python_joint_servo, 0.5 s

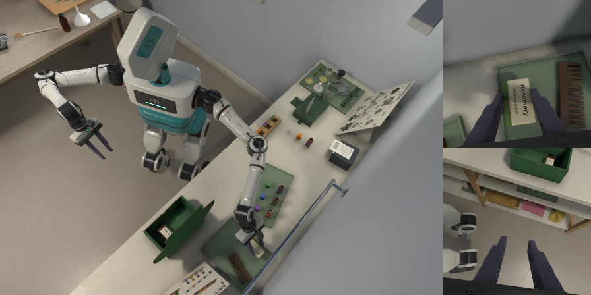R joints 96 60 -75 118 -70 79 -14, 412 -143 222, 12 45 -88, 97 -26 0, 39. L joints 85 63 -92 62 -115 71 67, 562 641 62, 22 42 -88, 88 -47 0, 51. Torso joints 314. Base. Camera 909 484 1487, -48 -9 -87, -30 95 7
right.servo_j([1.681, 1.045, -1.314, 2.059, -1.230, 1.379, -0.252])
right.gripper.move(0.039)
left.servo_j([1.489, 1.103, -1.611, 1.087, -2.003, 1.234, 1.164])
left.gripper.move(0.051)
torso.move(0.314)
base.move(0.000, 0.000, 0.000)

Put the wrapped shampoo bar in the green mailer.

left.servo_j([1.606, 1.128, -1.564, 1.155, -2.013, 1.399, 1.133])
left.gripper.move(0.039)
